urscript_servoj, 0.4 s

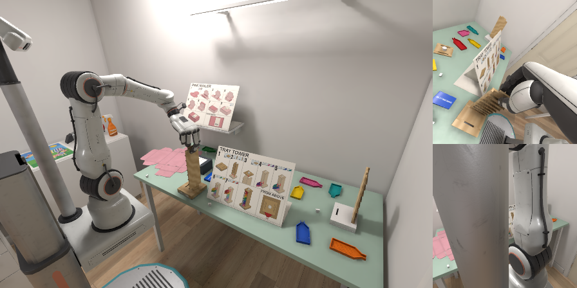R joints -16 0 113 -67 97 83, 500 -22 1087, -4 -3 -100, 7 -100 3, 0, tips 22 56 177, 34 77 178, 9 77 178, -14 60 79, -31 60 72. Torso joints 527. Base. Camera -121 -785 1561, 66 62 -42, 67 -75 -5
servoj([-0.2716, 0.0072, 1.9689, -1.1717, 1.6861, 1.4471])
rq_move(255)
set_thumb([0.022, 0.056, 0.177])
set_index([0.034, 0.077, 0.178])
set_middle([0.009, 0.077, 0.178])
set_ring([-0.014, 0.060, 0.079])
set_little([-0.031, 0.060, 0.072])
set_torso([0.527])
set_base([0.000, 0.000, 0.0000])

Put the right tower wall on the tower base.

servoj([-0.2709, 0.0113, 1.9783, -1.1676, 1.6709, 1.4619])
set_thumb([0.027, 0.092, 0.161])
set_index([0.030, 0.060, 0.172])
set_middle([0.007, 0.059, 0.169])
set_ring([-0.014, 0.061, 0.079])
set_little([-0.030, 0.059, 0.072])
set_base([0.000, 0.000, 0.0001])
